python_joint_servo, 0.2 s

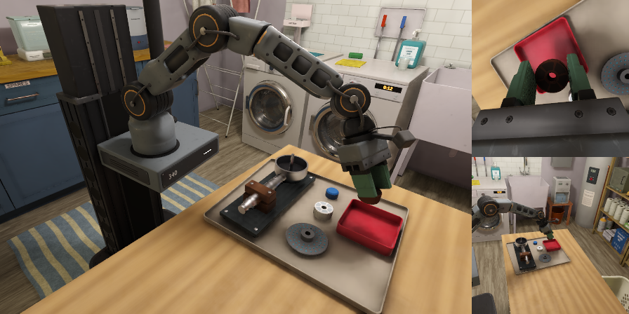R joints -6 43 74 -27 36 -132, 709 22 120, 51 -22 -83, -39 -92 0, 42. Torso joints 427. Base. Camera 709 -529 468, -46 73 -52, 84 54 2
arm.servo_j([-0.113, 0.750, 1.287, -0.478, 0.635, -2.303])
arm.gripper.move(0.042)
torso.move(0.427)
base.move(0.000, 0.000, 0.000)

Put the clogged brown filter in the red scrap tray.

arm.servo_j([-0.105, 0.827, 1.252, -0.512, 0.587, -2.268])
arm.gripper.move(0.036)
